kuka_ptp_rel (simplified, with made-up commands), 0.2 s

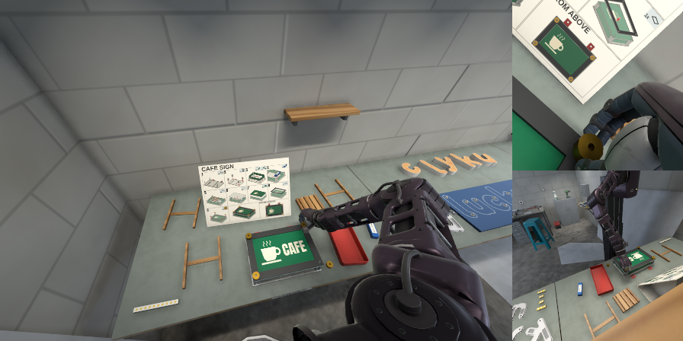R joints 58 69 -119 83 -11 -21 122, 405 -430 901, 0 0 -100, 97 -23 0, 19, tips 12 23 104, 20 54 106, 5 54 105, -8 33 49, -18 33 44. Torso joints 880. Base. Head -28 42. Camera 124 -44 1608, 66 -34 -67, -47 -89 0

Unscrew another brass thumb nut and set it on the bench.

PTP_REL {A1 -2.56, A2 1.20, A3 3.79, A4 -1.28, A5 -7.20, A6 5.34, A7 -0.11}
GRIP(3.8)
